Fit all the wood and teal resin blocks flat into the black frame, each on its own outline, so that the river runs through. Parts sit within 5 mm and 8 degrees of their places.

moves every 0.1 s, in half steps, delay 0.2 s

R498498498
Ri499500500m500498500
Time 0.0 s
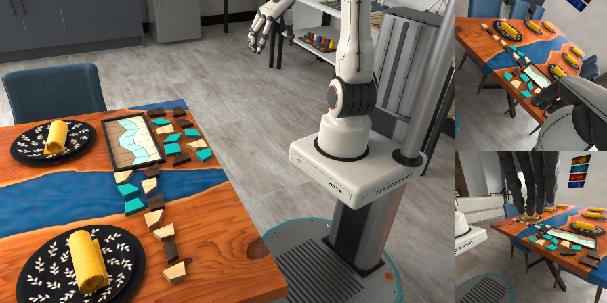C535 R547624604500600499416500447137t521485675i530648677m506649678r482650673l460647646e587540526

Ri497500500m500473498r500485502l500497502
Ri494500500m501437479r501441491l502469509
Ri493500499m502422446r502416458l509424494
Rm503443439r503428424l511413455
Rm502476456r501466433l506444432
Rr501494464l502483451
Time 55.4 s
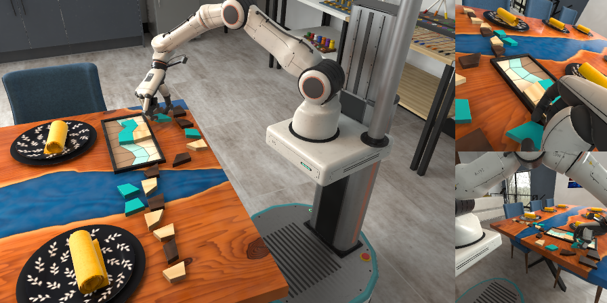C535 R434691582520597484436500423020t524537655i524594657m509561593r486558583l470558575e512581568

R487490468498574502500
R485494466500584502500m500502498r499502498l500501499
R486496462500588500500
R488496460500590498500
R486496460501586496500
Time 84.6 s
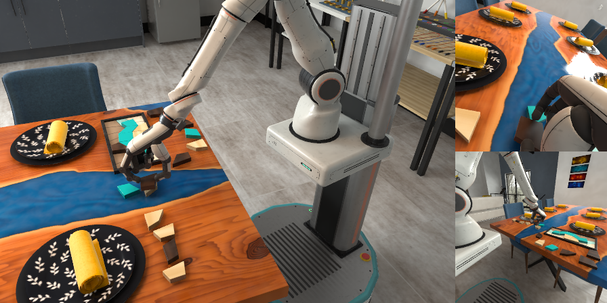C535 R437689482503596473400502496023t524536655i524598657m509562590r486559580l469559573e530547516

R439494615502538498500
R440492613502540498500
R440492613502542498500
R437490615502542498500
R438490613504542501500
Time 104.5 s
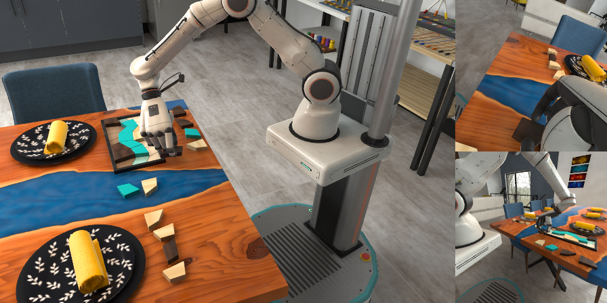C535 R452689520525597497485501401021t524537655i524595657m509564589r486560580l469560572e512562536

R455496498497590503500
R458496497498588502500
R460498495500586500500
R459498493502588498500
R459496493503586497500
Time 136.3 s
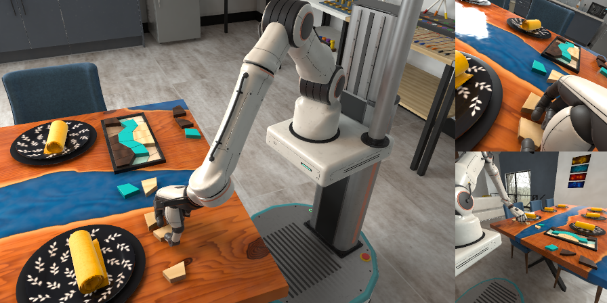C535 R457698432477597488453500588020t524538655i524596657m509562605r486557594l470555585e536563470

Ri501495500
Rt500500499i500497498r500500499
Rt500503498i500494497m500500496r500500496l501501497
Rt500506497i501492496l501501496
R500494502i501493497m500500495r500500496
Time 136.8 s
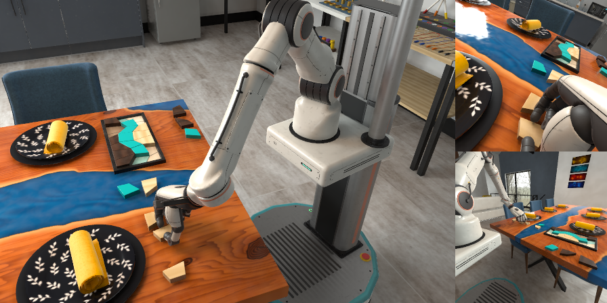C535 R457698432477597488453500588017t524539655i524592657m509562603r486557592l470556583e536563470

R500488502t501508497i502492497m500500495r500500496l501501496
R502476502i501492497r500500496
R501468504m500500496r500501496l501501497
R496466516500494500500m500500496r500501496l500501497
R493470531500486500500
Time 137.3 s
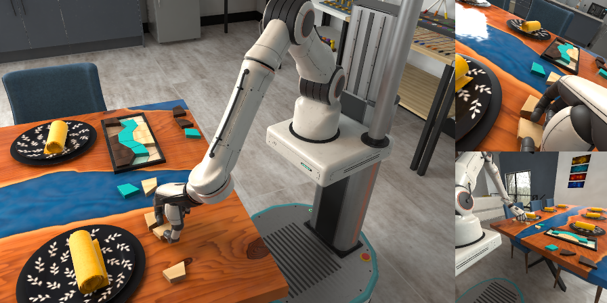C535 R457693432477596488453500588017t524539655i524592657m509562596r486558586l470557578e537561472

R485478558500472500500m500500496r500501496l500501497
R479486583500460498500m500500496r499501496l500501497
R472490604501452494500
R470490616502446492500m500502498r499502498l500501498
R468492624500444492500
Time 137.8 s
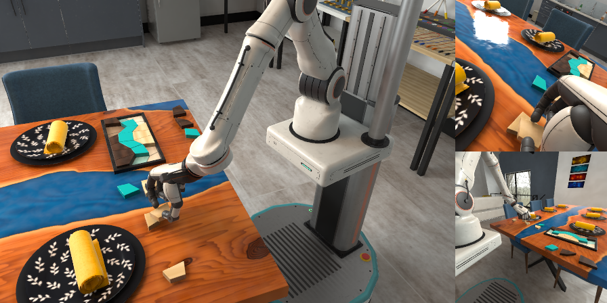C535 R452689451486597482426502567017t524539655i524592657m509562590r486559580l469559573e539550488

R470494624500446492500
R472494623499450494500
R472494623499454496500
R470496622498458498500
R469498618496462499500
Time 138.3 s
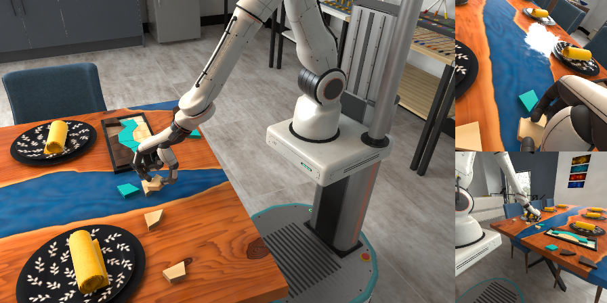C535 R446688480502597477404509528018t524539655i524592657m509564590r485560580l469559572e539543511

R473498609496464501500
R475496603497466505500
R473498601496462509500
R471502610495454511500
R473504611495452511500
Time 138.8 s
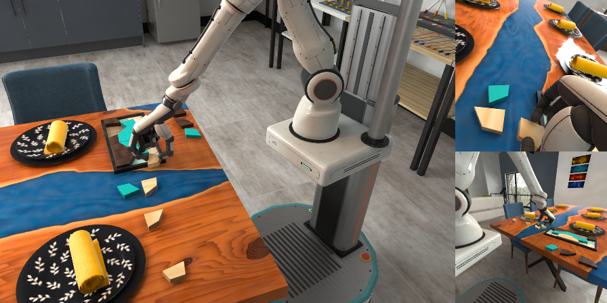C535 R438688512509597476401506487018t524539655i524592657m509564590r485560580l469559572e532546526

R477506601498454510500
R484508578499462506500
R491510549500476502500
R494508525500488500500
R498502508
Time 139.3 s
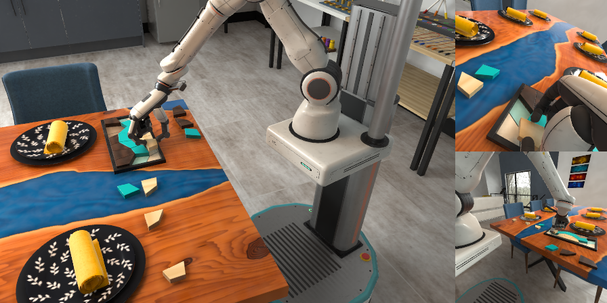C535 R433690533511597477411500455018t524539655i524592657m509564590r485560580l469559572e521556542

hold
hold
hold
hold
R503498495
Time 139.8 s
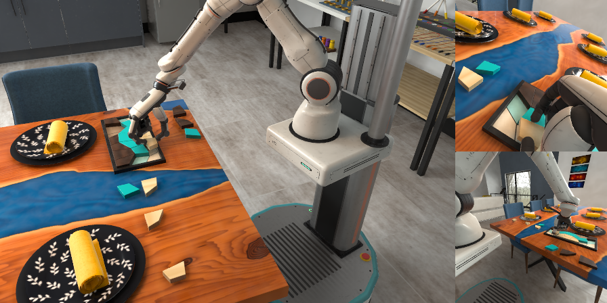C535 R433691534512597477412500453018t524539655i524592657m509564590r485560580l469559572e520557543

hold
Rt499509497m500500499r500501499
hold
hold
R500498500
R498500498500498500500
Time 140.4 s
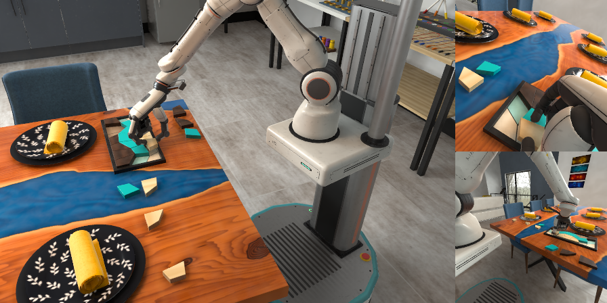C535 R433691533512597477412500453018t523539655i524592657m509564589r486561579l469560572e520557543

R498504498
R500506498500498500500
R502508500
R500506500
R500504500
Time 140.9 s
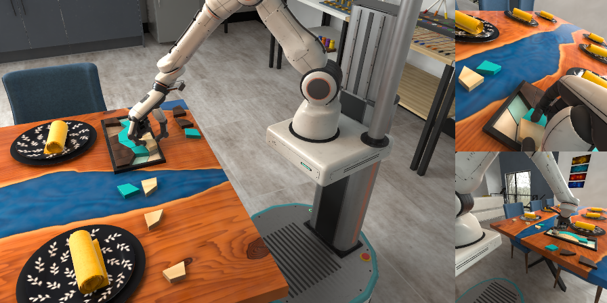C535 R432692533512597477412500452018t523539655i524592657m509564589r486561579l469560572e519558543

R500502500
R500502500
R502504500
R502506500
R502506500
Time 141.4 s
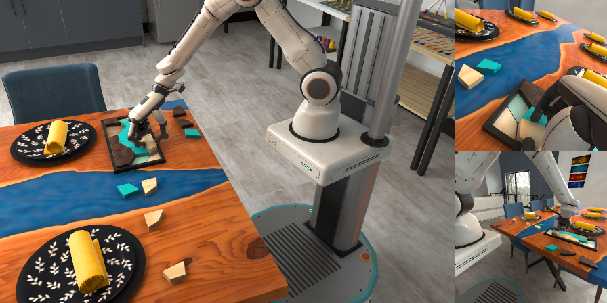C535 R432694533512597477412500452018t523539655i524592657m509564589r486561579l469560572e518559544

R502504498
R502502498
hold
hold
Rt501508497i501493498
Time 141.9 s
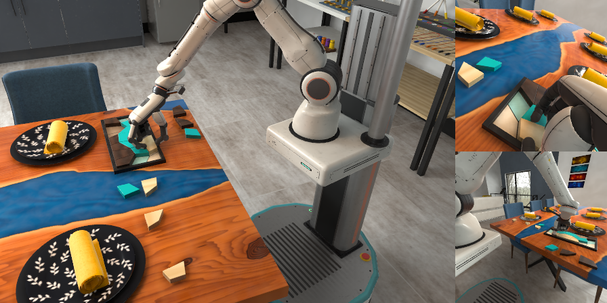C535 R432695533512597477412500452018t523539655i524592657m509564589r486561579l469560572e517560544

Rt501504499i501497499
Rt500499500i500500499
Ri500501500
Rt499497500i499502500
Rt499496500i499504500m500499502r500499501l500499501
